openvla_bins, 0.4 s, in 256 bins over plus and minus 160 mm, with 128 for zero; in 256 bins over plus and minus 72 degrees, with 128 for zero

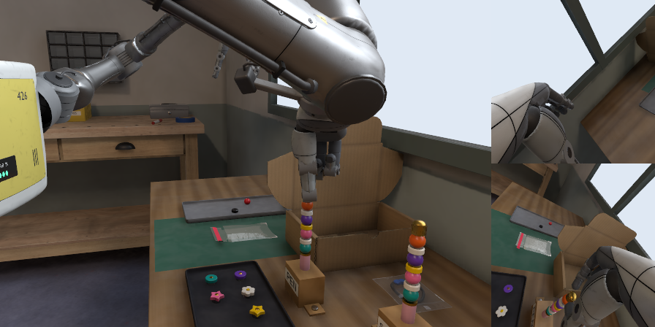R 90 46 509, -1 97 23, 23 -22 95, 12, tips 16 31 122, 18 71 124, 7 47 80, -11 43 71. L -33 -277 1103, -1 97 23, -100 0 -2, 104, tips 9 10 133, 25 -112 135, 6 -113 135, -11 -113 131. Camera 323, 0 -97 -23

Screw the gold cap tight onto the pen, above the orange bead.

120 86 118 128 128 128 77 127 121 128 127 136 128 128 128 128 128 128 128 128 128 128 128 128 128 255 128 128 128 128 128 128 128 128 128 128 128 128
